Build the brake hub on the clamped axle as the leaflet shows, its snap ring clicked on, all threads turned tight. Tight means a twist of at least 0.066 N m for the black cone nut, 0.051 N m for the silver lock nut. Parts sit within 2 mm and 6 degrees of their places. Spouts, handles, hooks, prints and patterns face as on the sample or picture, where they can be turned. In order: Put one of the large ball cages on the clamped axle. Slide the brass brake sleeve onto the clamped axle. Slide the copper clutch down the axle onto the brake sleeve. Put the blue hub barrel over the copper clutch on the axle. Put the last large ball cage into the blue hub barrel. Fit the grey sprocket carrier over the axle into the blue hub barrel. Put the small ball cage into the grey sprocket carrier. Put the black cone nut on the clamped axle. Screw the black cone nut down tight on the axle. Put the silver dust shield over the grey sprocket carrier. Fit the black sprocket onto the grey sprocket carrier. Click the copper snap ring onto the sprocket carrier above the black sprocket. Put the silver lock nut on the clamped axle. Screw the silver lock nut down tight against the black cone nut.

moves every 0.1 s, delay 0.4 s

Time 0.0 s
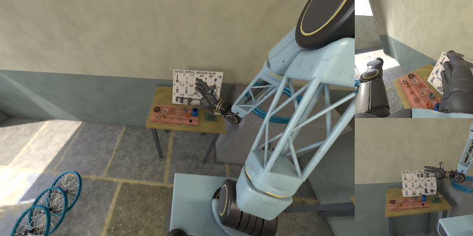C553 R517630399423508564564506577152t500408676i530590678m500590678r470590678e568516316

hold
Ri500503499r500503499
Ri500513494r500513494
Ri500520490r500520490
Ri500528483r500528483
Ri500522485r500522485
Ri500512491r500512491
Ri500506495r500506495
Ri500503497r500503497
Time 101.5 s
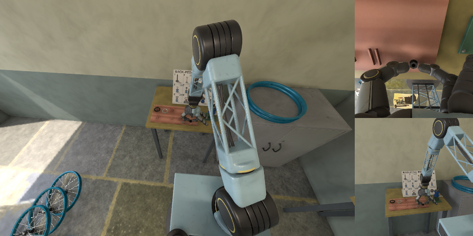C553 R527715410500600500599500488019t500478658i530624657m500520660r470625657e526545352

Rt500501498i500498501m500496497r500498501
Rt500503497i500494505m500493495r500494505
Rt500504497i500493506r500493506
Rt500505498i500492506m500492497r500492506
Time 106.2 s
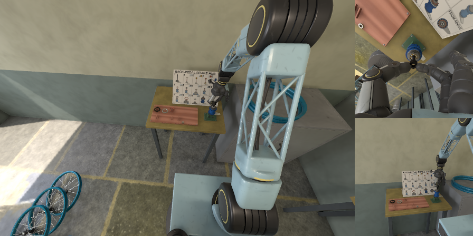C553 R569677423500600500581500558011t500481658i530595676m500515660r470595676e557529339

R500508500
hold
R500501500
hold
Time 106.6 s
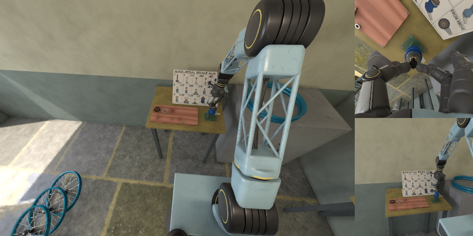C553 R569681423500600500581500558011t500481658i530595676m500515660r470595676e557531341

hold
R501501500500511500500
R501501500500524500500
R500501499499539500500
R500501499499548500500
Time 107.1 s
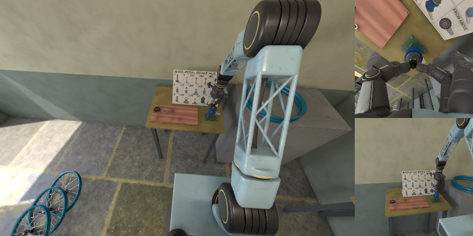C553 R569683423500600501581500558011t500480658i530595676m500515660r470595676e557532342

R500501499500552500500
R500501499500552500500
R500501499500553500500e479504503
R500501500499553500500
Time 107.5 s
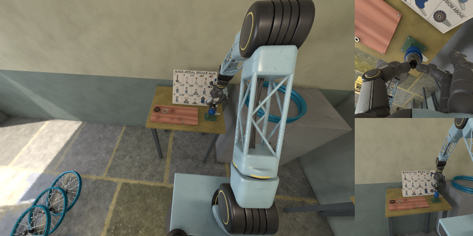C553 R570683423500600500594500533011t500480658i530595676m500515660r470595676e554532343

R500501500499553500500
R500501500500552500500
R500501500500552500500
R500501500500552500500
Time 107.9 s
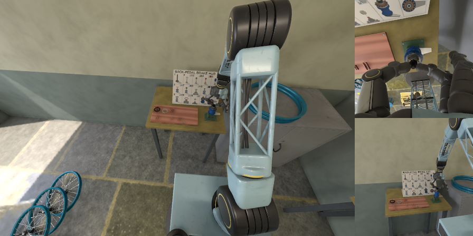C553 R570683423500600500592500462011t500480658i530595676m500515660r470595676e545533343

R500501500499548500500
R500501500499541500500t500504498m500494498
R500501500499529500500t500501499m500498499
R500501500500518500500t500499500m500501500
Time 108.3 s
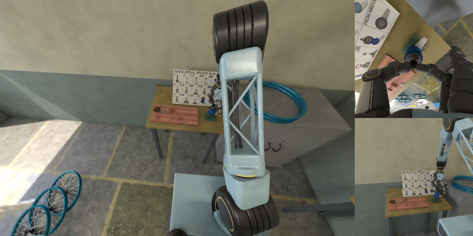C553 R570683423500600500543501410011t500480658i530595676m500515660r470595676e535535345

R500501500500509500500
Rt500498500
Rm500502500
Rt500496500i500508496m500505500r500509496
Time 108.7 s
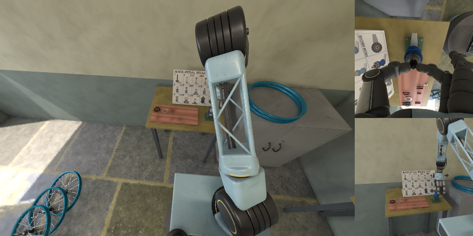C553 R570683423500600500486500401012t500481658i530595676m500515660r470595676e527539346

R500500500t500496500i500517491m500506500r500517491
Ri500520489r500520488
Ri500516489r500519487
R500500500500495500500i500512491r500514490
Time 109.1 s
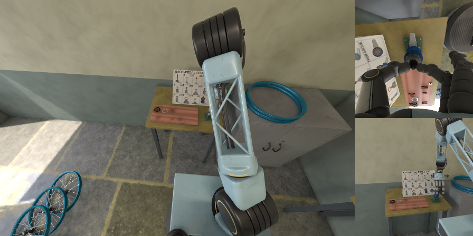C553 R569684423500600500478500402014t500479658i530595676m500516660r470595676e526539346

R501500500500488500500i500509492r500509493
R502501500500475500500i500507494r500504496
R502501500500461500500r500502498
R501500500500450500500r500502498
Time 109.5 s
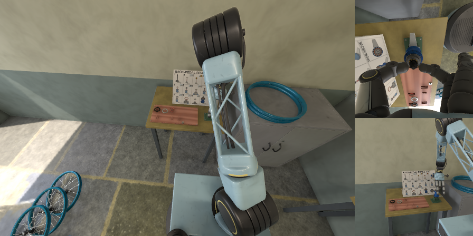C553 R569684423500600500479500402023t500476657i530614666m500522660r470615665e526539346

R501499500501447500500r500505496
R501499501501446500500
R500500500501446500500r500502498
R500500501500446500500
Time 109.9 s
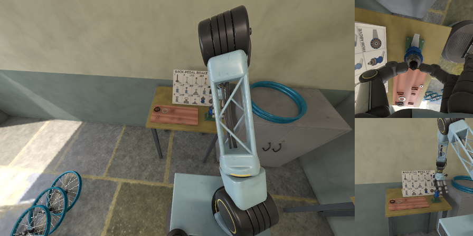C553 R570684423500600500511500401024t500475658i530624658m500522660r470621660e530538346

R500500500500447500500
R500499500500447500500
R500500500500446500500
R500500500501446500500
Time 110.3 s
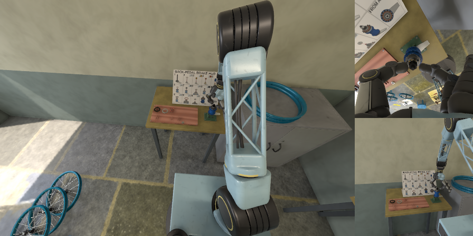C553 R570684423500600500576500435024t500475658i530624657m500522660r470625657e540535345

R500500500501447500500e529497496
R500499500500447500500
R500499500500446500500
R500500500500446500500
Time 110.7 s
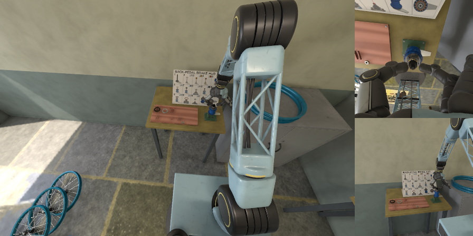C553 R570684423500600500600500504024t500475658i530624657m500522660r470624657e550533344

R500500499500447500500
R500499499500447500500
R500500500500446500500
R500500500500446500500
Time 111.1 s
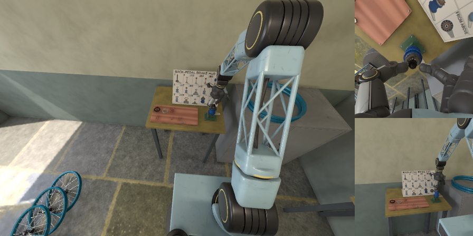C553 R570684423500600500570500572024t500475658i530624657m500522660r470624657e560532342

R501500499500447500500
R500500499500447500500
R500500499500447500500
R500500500500446500500
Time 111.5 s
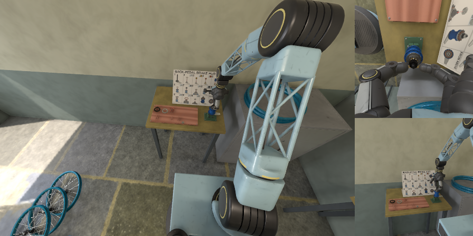C553 R569684423500600500502500600024t500475658i530624657m500522660r470624657e570532341

R501500500500446500500
R501500499500446500500
R501500499500447500500
R500500500500447500500e529511498
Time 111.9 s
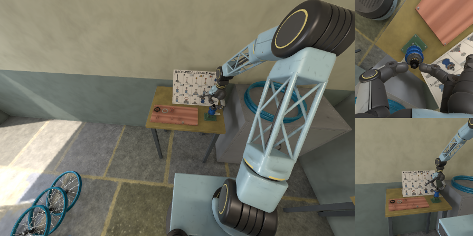C553 R569684423500600500433500574024t500475658i530624657m500522660r470624657e579534340

R501500500500447500500
R501500500500447500500
R501500499500448499500
R500500500500449499500
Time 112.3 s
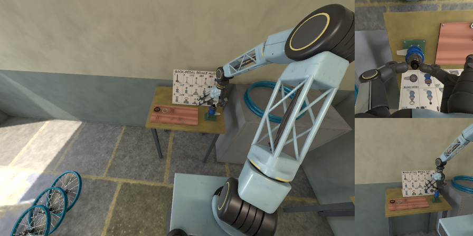C553 R569684423500600500400500508024t500475658i530624657m500522660r470624657e590536339

R500500500500450500500
R501500501500456500500
R501500500500464500500
R500500500500478500500
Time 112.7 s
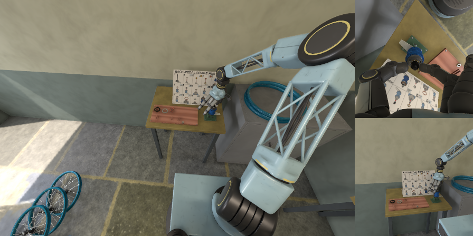C553 R570684423500600500421500439024t500475658i530624657m500522660r470624657e601541338

hold
hold
Rt500501500m500499500
Rt500505500m500496500
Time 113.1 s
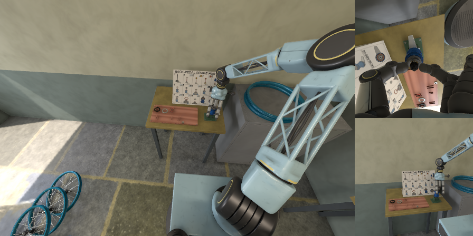C553 R570684423500600500472500404024t500475658i530624657m500522660r470624657e609546338

Rm500495500
Rm500495500
Rt500503500m500495500
Rt500503500m500495500
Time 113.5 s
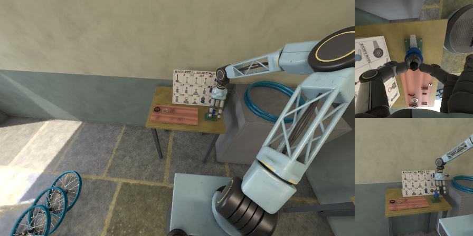C553 R570684423500600500479500402022t500476658i530624657m500521660r470624657e610546338

Rt500503500m500501500
Rt500504500m500501500
Rt500500499m500498499
Rt500500499i500498502m500494498r500497502
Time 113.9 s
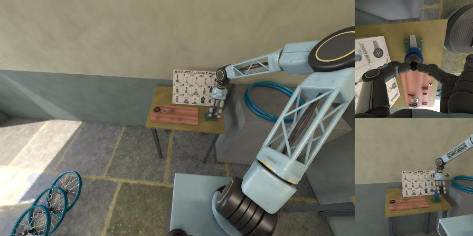C553 R570684423500600500479500402013t500480658i530624657m500516660r470624657e610546338

Rt500502498i500493506m500491497r500493506
R500500500500509500500m500493497r500493506e499499501
R500500500500521500500i500492506m500492497r500492506
R499500501500535500500t500504498i500492506m500491496r500492506
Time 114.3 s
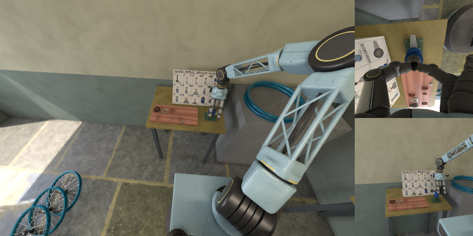C553 R570684423500600500479500402012t500482658i530624657m500517660r470624657e610546338

R499500501500545500500i500492506r500492506
R499501501500551500500i500492505r500492505
R500501502500553500500i500492505r500492505
R500501502500553500500i500492505r500492505
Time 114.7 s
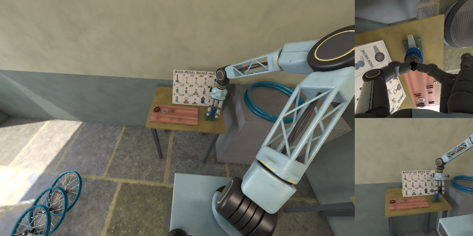C553 R570684422500600500462500408012t500481658i530616664m500516660r470615664e609546338

R501501503500554500500i500492505r500492505
R501501503500554500500i500493504r500493504
R502501503500554500500i500496502r500496502
R502501503500554500500i500498501
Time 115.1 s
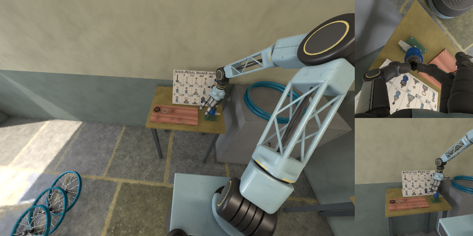C553 R569684422500600500411500454012t500482658i530606670m500517660r470606671e599540339

R502501502500554500500i500498501r500498500
R502501501500554500500
R502501501500554500500r500497501e478496502
R502501501500554500500i500499500
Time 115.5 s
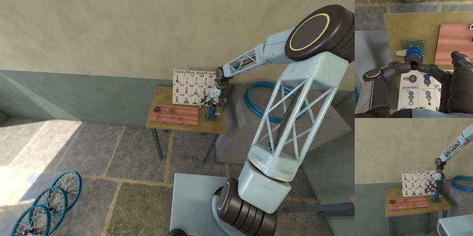C553 R569684423500600500403500525011t500482658i530599675m500517660r470599675e589536340

R502501501500554500500r500498501
R502501500500555500500
R502502500500556500500i500498501
R502502500500556500500
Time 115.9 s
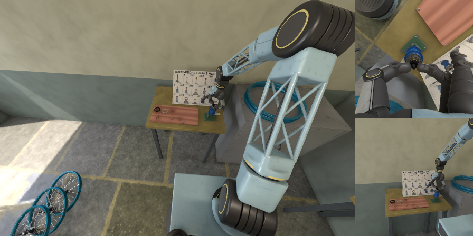C553 R569684423500600500446500584011t500482658i530598675m500516660r470596675e579534340

R502501500499556500500
R502501500499556500500
R502502500500556500500
R501502500500556500500
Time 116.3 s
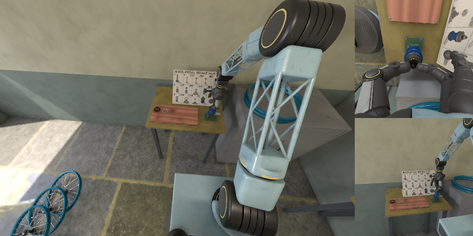C553 R569684423500600500519500598011t500481658i530596676m500516660r470595676e569532341

R501502500500556500500
R501502500500556500500
R501502500500556500500
R501502501500555500500
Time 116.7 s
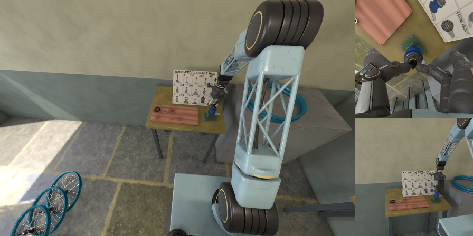C553 R570684423500600500582500557011t500480658i530595676m500515660r470595676e559532343

R501502501499555500500
R501502501499554499500t500506497m500494497
R501502501499554499500
R501502501500553500500e477507504
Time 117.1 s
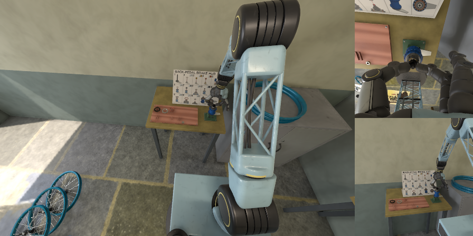C553 R570684423499600500597501474011t500480658i530595676m500514660r470595676e547533344

R501502501500553500500
R501502500499551500500
R500502500499547500500
R500502500500538500500t500503498m500496498
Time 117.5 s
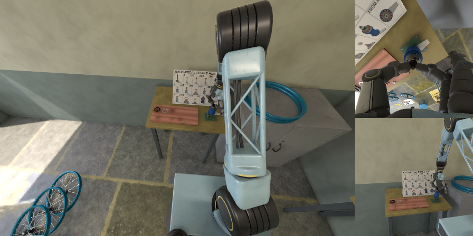C553 R570684423500600500561500420011t500480658i530595676m500515660r470595676e539535345

R501502500500525500500t500501500m500499500
R501502500499514500500t500499500m500501500
hold
R500502500500502500500t500498500m500501500
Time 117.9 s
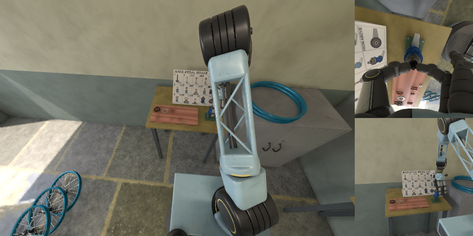C553 R570684423500600500497500400012t500481658i530595676m500515660r470595676e530538346

R500501500t500497500m500501500
Rt500494500m500505500
Ri500514492m500507500r500514492
Rt500497500i500520488r500517491
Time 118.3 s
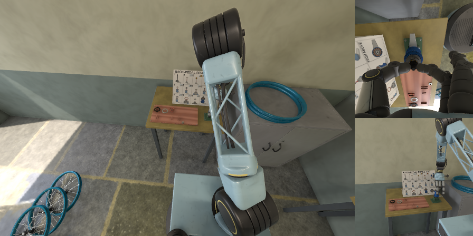C553 R570684423500600500479500402013t500480658i530595676m500516660r470595676e526540346

R500500500500499500500i500520487m500502500r500517490
R500500500500493499500t500501500i500515489r500515490
R500500501500484499500i500511492r500513490
R500500500500469500500r500510492
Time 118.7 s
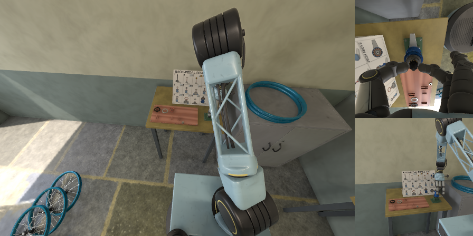C553 R570684423500600500479500402023t500475658i530601673m500521660r470601673e526540347

R501499500500456500500i500504496r500506495
R501499500500448500500i500502498
R500499501501446500500
R500500501501446500500
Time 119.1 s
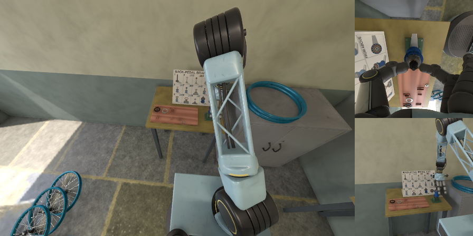C553 R570684423501600500493500400024t500475658i530622659m500522660r470620661e527539346

R501500500500446500500
R500500500500446500500
R500499500500446500500
R500499500500447500500e529495496
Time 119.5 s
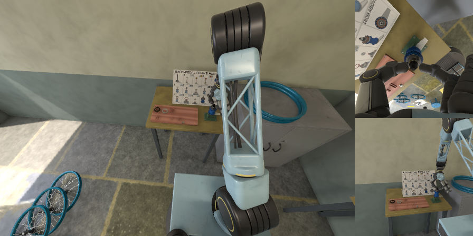C553 R570684423500600500561500421024t500476658i530625657m500522660r470625657e536536345

R500500500500447500500
R500500501500447500500
R500499500500446501500
R500499499500446501500
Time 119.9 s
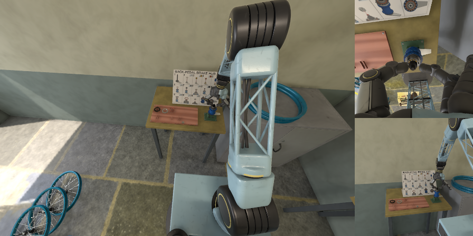C553 R570684423501600500599499484024t500476658i530625657m500522660r470625657e546534344

R501500499500447500500
R500500500500447500500
R499500500500447500500
R500500500500446500500
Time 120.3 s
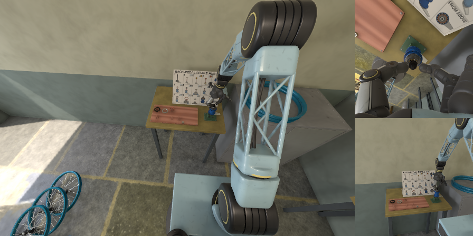C553 R570684423500600500583500556024t500476658i530625657m500522660r470625657e557532343

R501500499500446500500
R500500499500446500500
R500500499500447500500
R500500500500447500500
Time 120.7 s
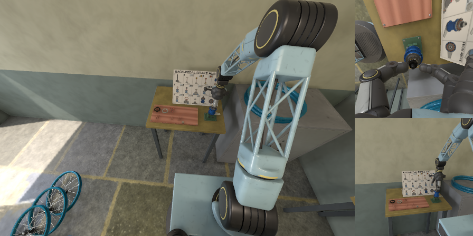C553 R570684423500600500523500597024t500476658i530625657m500522660r470625657e566532342

R500500500500447500500
R501500500500446500500
R501500499500446500500e530508497
R501500499500446500500
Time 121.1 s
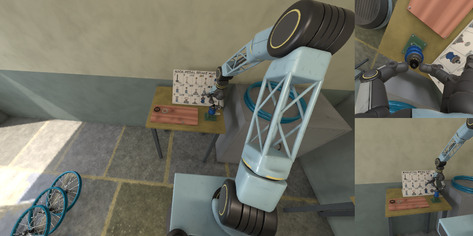C553 R569684423500600500442500581024t500476658i530625657m500522660r470625657e578534341

R501500499500447500500
R500500500500447500500
R500500500500447500500
R501500500499448500500
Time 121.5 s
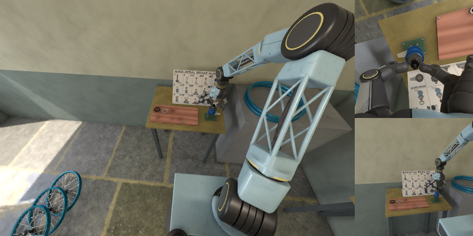C553 R570684423500600500404500528024t500476658i530625657m500522660r470625657e586535340

R501500500500449500500
R501500500500449500500
R501500500500451500500
R501500500500459500500
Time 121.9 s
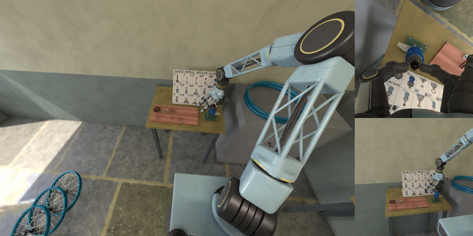C553 R570684423500600500415500448024t500476658i530625657m500522660r470625657e599541339

R500500500500470500500e517511499
R499500500500484500500
hold
R500500500
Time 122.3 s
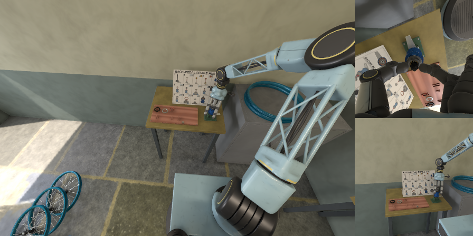C553 R570684423500600500460500408024t500476658i530625657m500522660r470625657e606544338

Rt500502500m500498500
R501500500500500500500t500505500m500496500
R500500500
Rt500504500m500496500
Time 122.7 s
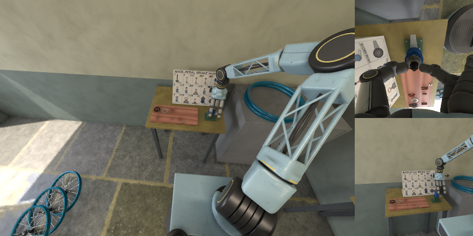C553 R570684423500600500479500402024t500476658i530625657m500522660r470625657e611547338

Rt500503500m500496500
Rt500503500m500496500
Rt500503500m500496501
Rt500504500m500501500
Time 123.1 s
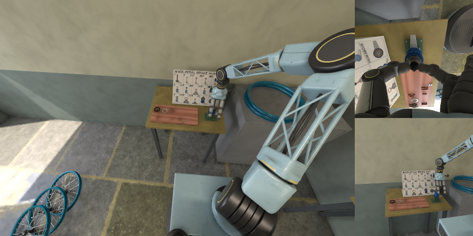C553 R570684423500600500479500402016t500479658i530625657m500519660r470625657e611547338

Rt500500499i500499501m500498499
Rt500502498i500495504m500495497r500496504
Rt500503497i500493506m500492496r500493506
Ri500493506m500492496r500493506
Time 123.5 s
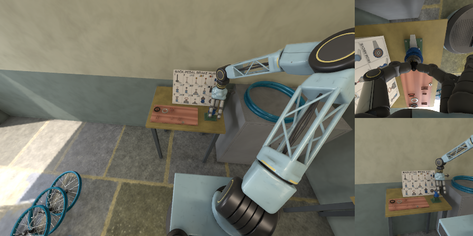C553 R570684423500600500479500402012t500482658i530625657m500517660r470625657e611547338

R500500500500504500500i500492506m500491496r500492506
R500500500500514500500t500504498i500492506r500492506
R500500500500526500500i500492506r500492506
R500500501500539500500i500492505r500492505
R499501501500547500500i500492505r500492505
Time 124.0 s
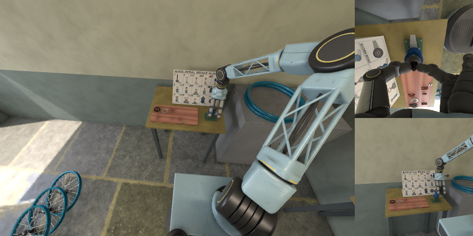C553 R570684423500600500479500402012t500482658i530619662m500517660r470619662e611547338

R499501501500552500500i500492505r500493504
R500501502500553500500i500492505m500491496r500493504
R500501502500553500500i500493504r500494503
R500501503500553500500i500496502r500495503
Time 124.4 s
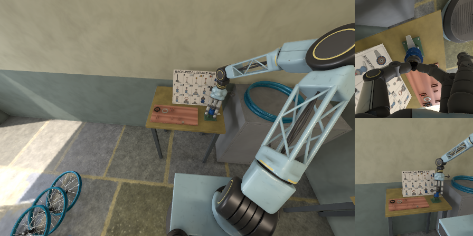C553 R570684423500600500449500414012t500482658i530610669m500517660r470610669e606544338

R501501503500554500500r500496502
R501501503500554500500i500499500r500497501
R502501502500554500500i500498500
R502501502500554500500i500498501r500498501e477494503
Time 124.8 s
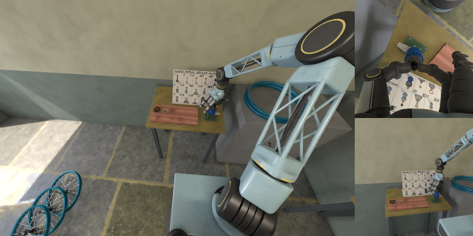C553 R569684422500600500405500469012t500482658i530600674m500517660r470601674e596539339

R502501501500553500500i500497501r500498501
R502501501500553500500
R501501501499554500500
R501501501499555500500
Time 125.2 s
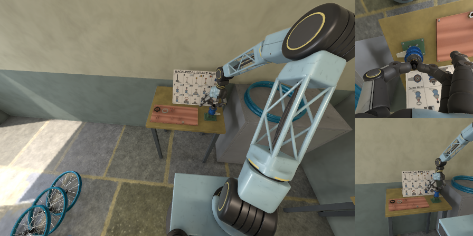C553 R569684423500600500409500541012t500482658i530597675m500517660r470597675e585535340

R501501501500555500500
R501501500500556500500
R501501500500556500500
R501501501500556500500
